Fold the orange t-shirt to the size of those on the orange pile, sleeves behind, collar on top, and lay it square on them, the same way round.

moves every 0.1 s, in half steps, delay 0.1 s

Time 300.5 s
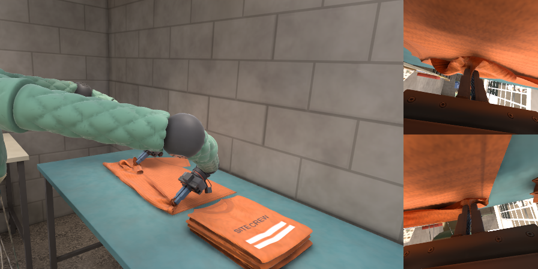C513 R483632508440559447566500425004e490543425 L422628613440560447566500425003e339540632

R487474494503500495500 L472446480503500495500e482474513
R488476492505500496500 L471448479504500498500e481476511
R488476492505500496500 L470448476505500496500e475476513
R487476491503500495500 L466450476503500495500e475474513
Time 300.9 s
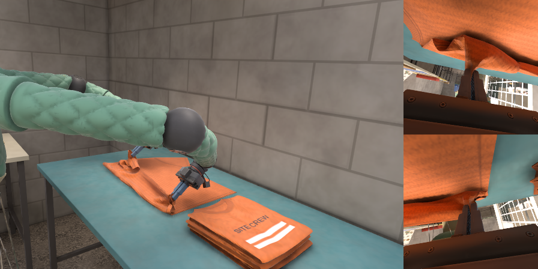C513 R481628506441563449566500425004e491540420 L417618608442564450566500424003e331532637

R485476490504500493500 L462446473503500495500e472470513
R485476490504502493500e502500501 L460446470504498493500e468472513
R485476490506500494500e500494493 L458446469504498493500e468476513
R483476489506500494500 L457450467506500494500e467472510
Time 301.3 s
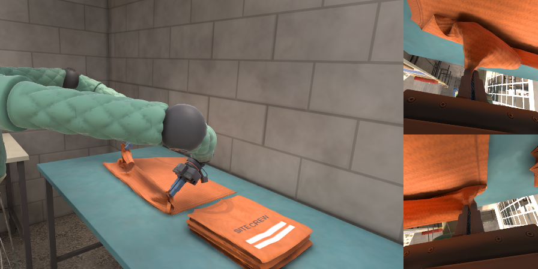C513 R478623505444567451566500425004e491538415 L409607602445568451566500425003e320523641

R483478486506500494500e499494490 L455452466506500494500
R481482485504500493500 L453456463506500494500e465482511
R479482484505500492500 L449460460505500492500e460484510
R475490484507502493500 L443478456505500492500e461490508
